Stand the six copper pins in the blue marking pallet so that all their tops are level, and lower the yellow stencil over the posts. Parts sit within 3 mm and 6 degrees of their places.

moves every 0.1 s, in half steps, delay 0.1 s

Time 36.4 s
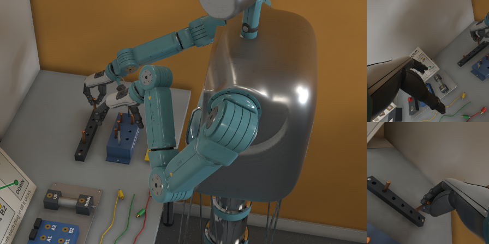C544 R441853649492600502402492517001t515539624i524554626m507554625e537779657 L469801564500600500599500484096t515512623i521394624m504394625e506795502

R593476443
R597492441
R594510441
R587528446
R564544460
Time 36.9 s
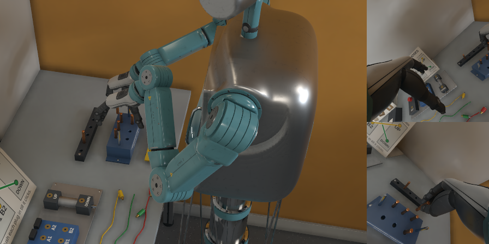C544 R464849635493600501402493517001t515539624i524554626m507554625e556780660 L469801564500600500599500484096t515512623i521394624m504394625e506795502

R531556480e516522479
R508552494e497520482
R500534500
R500516500
hold
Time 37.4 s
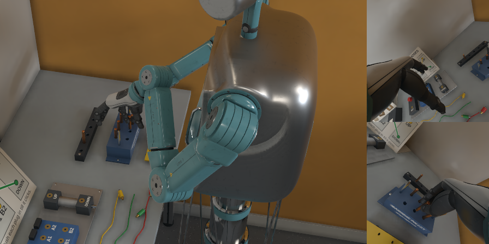C544 R471861631493600501402493517001t515539624i524554626m507554625e558784656 L469801564500600500599500484096t515512623i521394624m504394625e506795502

hold
R500500500
hold
R500502500
R500504500499500502500
R502508501497500503500
R502510501497500503500
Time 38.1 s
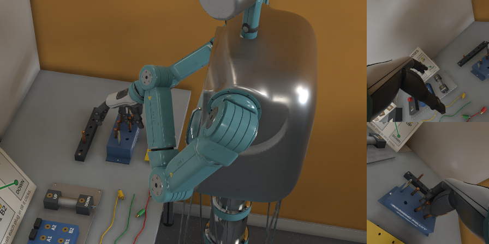C544 R471861631492600500402493517001t515539624i524554626m507554625e558784656 L469801564500600500599500484096t515512623i521394624m504394625e506795502

R500512500
R500516500
R500518500
R501520498
R500518500
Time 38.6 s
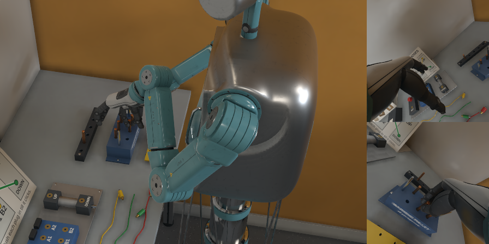C544 R471865631491600499402492517001t515539624i524554626m507554625e558786653 L469801564500600500599500484096t515512623i521394624m504394625e506795502

R500512500t500504499i499498499m500500499
Rt500497500i500506500m500505500
R500502500t500493500i501508499m500508500
R500502500t500492500i500508499m500508500
Rm500505500
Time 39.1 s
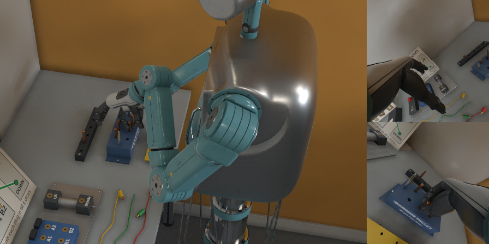C544 R471868631491600499402492517010t515535624i525560625m507560625e558787652 L469801564500600500599500484096t515512623i521394624m504394625e506795502

Ri499502500m500501500
hold
R500492500
R500476500
R493454499
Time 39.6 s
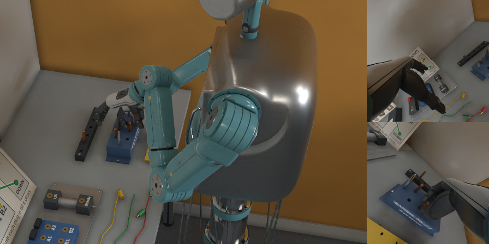C544 R471865631491600499402492517017t515531624i524563625m507563625e558786654 L469801564500600500599500484096t515512623i521394624m504394625e506795502

R480436496
R455442490
R427468484
R408490478501500498500e419514471
R399496475
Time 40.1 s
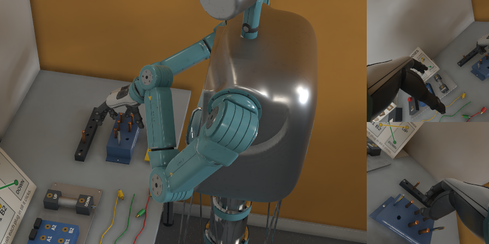C544 R457855628492600500402492517017t515530624i524563625m507563625e547785654 L469801564500600500599500484096t515512623i521394624m504394625e506795502

R401498477501500498500
R403502477501500498500
R415508479
R435518483
R460524491
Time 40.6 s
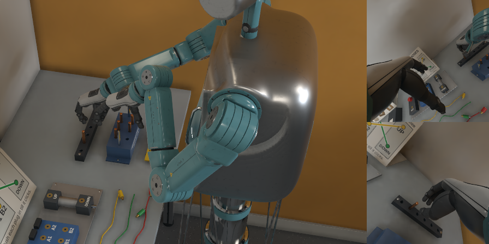C544 R434857623493600500402493517017t515530624i524563625m507563625e527787641 L469801564500600500599500484096t515512623i521394624m504394625e506795502

R483520495
R496512499503500500500
R500506500
R500502500500500500500
hold
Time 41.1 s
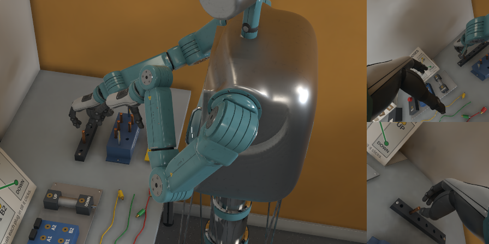C544 R431860622493600501402493516017t515530624i524563625m507563625e524788638 L469801564500600500599500484096t515512623i521394624m504394625e506795502

hold
R500514500
R500528500
R500542500
R500546500t500503500i500498500m500498500
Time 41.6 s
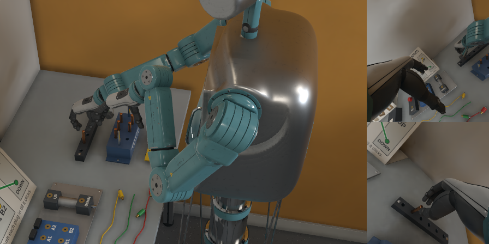C544 R431865622494600501402493517017t515530624i524563625m507563625e522788635 L469801564500600500599500484096t515512623i521394624m504394625e506795502

R501538498t500505500i500495500m500495500
R500524500t500505500
Rt500505500i500495500m500495500
Rt500504500i500495500m500495500
Rt500504500i500495500m500495500
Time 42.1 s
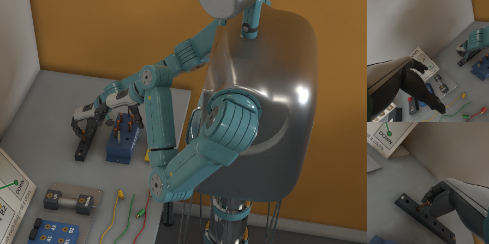C544 R431871622493600501402493516005t515537624i524557626m507556625e521789631 L469801564500600500599500484096t515512623i521394624m504394625e506795502

Rt500499500i500494500m500495500
Rt500503499i499499499m500499499
R500492500t501508497i499498498m499498498
R500476500t501510497
R500450500i499497499
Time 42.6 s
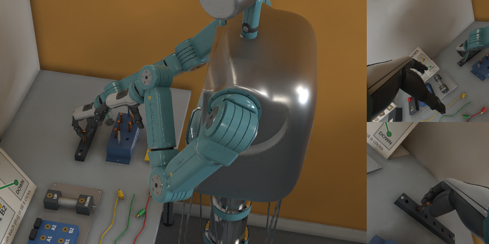C544 R431868622493600501402493517001t515538624i524555625m506554625e522789633 L469801564500600500599500484096t515512623i521394624m504394625e506795502

R503426500t500507498i499496499m500497499e519486548
R516412500
R535408499t500505498i499495498
R562424499
R586448499
